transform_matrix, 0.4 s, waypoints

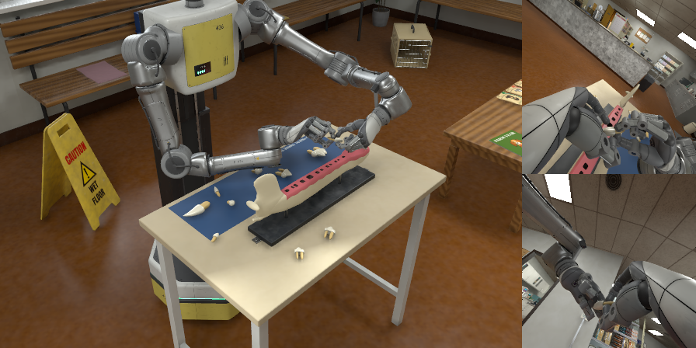R 618 94 229, 92 28 -28, 29 1 96, 0, tips 18 40 122, 19 60 124, 7 48 71, -11 45 63. L 623 105 226, -73 -53 -44, -65 74 19, 14, tips 16 -29 123, 18 -72 124, 7 -47 80, -11 -44 71. Base. Camera 1480 -1031 1064, -60 56 -57, 69 72 -1
right matrix: -0.275 0.291 0.916 0.618 0.959 0.015 0.283 0.094 0.069 0.957 -0.283 0.229; gripper: 0.000; thumb: 0.018 0.040 0.122; index: 0.019 0.060 0.124; middle: 0.007 0.048 0.071; ring: -0.011 0.045 0.063
left matrix: -0.224 -0.646 -0.730 0.623 -0.419 0.740 -0.526 0.105 0.880 0.188 -0.436 0.226; gripper: 0.014; thumb: 0.016 -0.029 0.123; index: 0.018 -0.072 0.124; middle: 0.007 -0.047 0.080; ring: -0.011 -0.044 0.071
base: 0.000 0.000 0.000

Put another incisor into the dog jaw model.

right matrix: -0.275 0.290 0.917 0.617 0.959 0.014 0.283 0.094 0.069 0.957 -0.282 0.228; thumb: 0.018 0.045 0.120; index: 0.019 0.055 0.122; ring: -0.011 0.046 0.062
left matrix: 0.034 -0.635 -0.772 0.621 -0.232 0.746 -0.624 0.104 0.972 0.200 -0.122 0.224; thumb: 0.016 -0.030 0.123
